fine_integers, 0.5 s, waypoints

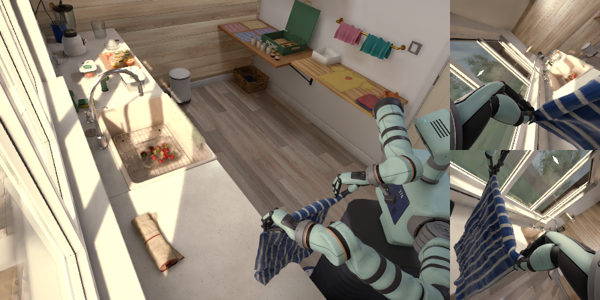R 355 155 1354, 13 -4 -99, 94 -31 14, 0, tips 14 32 106, 18 44 106, 3 40 106. L 579 329 1387, 36 -23 -90, -76 50 -43, 0, tips 11 -31 105, 18 -40 105, 4 -40 106. Base. Camera 683 792 2063, 4 -74 -67, -99 -11 6
35486,15536,135357,24517,17751,1262,0,1422,3184,10630,1844,4381,10604,300,4022,10633,57905,32867,138695,-13656,25324,-5668,0,1134,-3132,10513,1801,-3999,10481,371,-3961,10561,0,0,0

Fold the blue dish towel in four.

35479,15563,135351,24513,17752,1249,0,1517,5864,9486,1574,2820,9945,391,3180,10135,57928,32918,138683,-13650,25324,-5667,0,1486,-5615,9448,1576,-2615,9814,422,-3138,10089,7,-4,-2
